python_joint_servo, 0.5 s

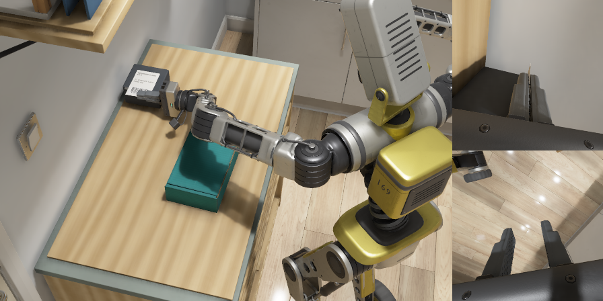R joints 72 66 -59 127 93 -106 -31, 344 -258 157, 0 0 -100, 100 0 0, 34. L joints 82 27 -125 60 8 -76 -142, 674 391 85, 70 71 -6, 4 4 100, 1. Torso joints 415. Base. Camera -610 844 1452, 54 -32 -78, -51 -86 0
right.servo_j([1.262, 1.146, -1.038, 2.209, 1.615, -1.845, -0.541])
right.gripper.move(0.034)
left.servo_j([1.430, 0.479, -2.186, 1.056, 0.148, -1.335, -2.485])
left.gripper.move(0.001)
torso.move(0.415)
base.move(0.000, 0.000, 0.000)

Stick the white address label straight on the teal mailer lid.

right.servo_j([1.261, 1.148, -1.038, 2.211, 1.615, -1.844, -0.541])
left.servo_j([1.464, 0.503, -2.180, 1.108, 0.156, -1.350, -2.508])
left.gripper.move(0.004)
